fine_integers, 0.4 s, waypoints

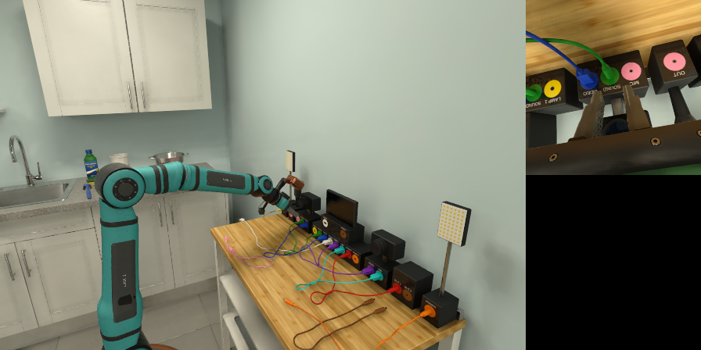R 818 -28 949, 70 -17 -69, 24 97 0, 26. Camera -49 -911 1482, 60 76 -27, 78 -62 -3
81751,-2836,94930,2816,23227,-1178,2576

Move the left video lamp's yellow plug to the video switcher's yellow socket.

87043,13309,93694,2765,22990,-1236,2576
